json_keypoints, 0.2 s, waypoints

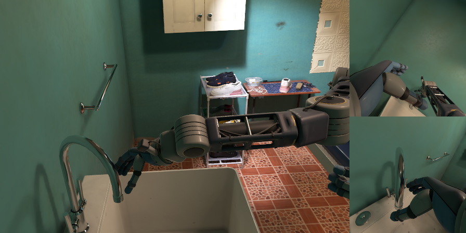R 912 154 1124, 60 27 -75, 42 -91 0, 69, tips 12 -2 104, 18 80 105, 3 80 105, -11 80 103. L 504 362 1285, 63 -78 6, -76 -63 -17, 81, tips 13 10 103, 18 -89 104, 3 -89 105, -11 -90 102. Camera 794 755 1585, -2 -89 -45, -100 4 -4
{"right": {"points": [840.0, 121.8, 1214.1, 893.6, 195.0, 1123.7, 930.8, 114.0, 1124.1], "thumb": [12.4, -1.6, 104.5], "index": [18.2, 80.4, 105.0], "middle": [3.2, 80.0, 105.2], "ring": [-10.9, 80.4, 102.6]}, "left": {"points": [428.5, 455.1, 1277.6, 465.3, 330.3, 1276.4, 541.9, 393.2, 1293.2], "thumb": [12.6, 10.3, 103.3], "index": [17.8, -89.0, 104.3], "middle": [3.3, -89.5, 105.3], "ring": [-10.6, -90.1, 102.1]}}

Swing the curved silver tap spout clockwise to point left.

{"right": {"points": [809.3, 106.7, 1236.2, 858.4, 181.6, 1144.5, 898.9, 101.0, 1144.7], "thumb": [12.9, -2.4, 104.0], "index": [18.1, 80.9, 104.9], "middle": [3.3, 80.6, 105.1], "ring": [-10.8, 81.2, 102.6]}, "left": {"points": [428.4, 455.1, 1277.7, 465.2, 330.3, 1276.3, 541.8, 393.2, 1293.3]}}
